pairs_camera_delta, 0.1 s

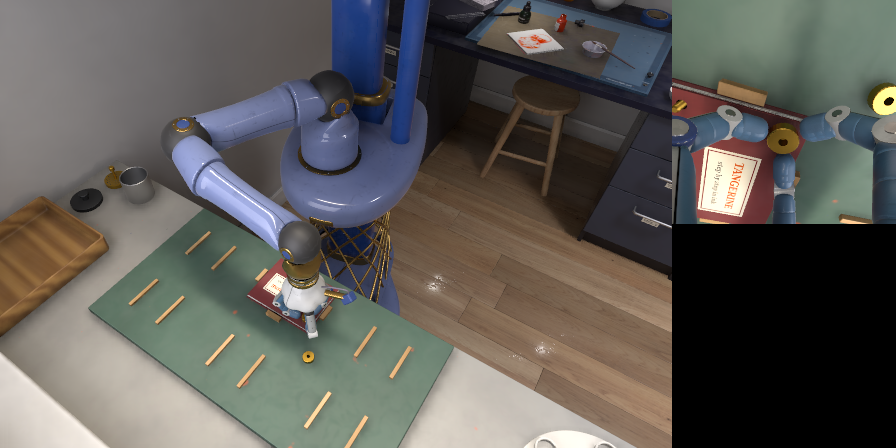R -60 199 1047, 1 67 75, -72 52 -46, 28, tips 0 -22 132, 19 11 133, -19 11 132. Base. Camera 949, 0 -66 -75

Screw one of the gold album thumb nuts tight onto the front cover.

position x=+0 y=+0 z=+0 rotation rx=-0.4 ry=-19.9 rz=-22.4 grip=-3 thumb thumb_x=+0 thumb_y=+3 thumb_z=+0 index index_x=-3 index_y=-1 index_z=+0 middle middle_x=+2 middle_y=-1 middle_z=+1 | base forward=+0 left=+0 turn_left=+0.0
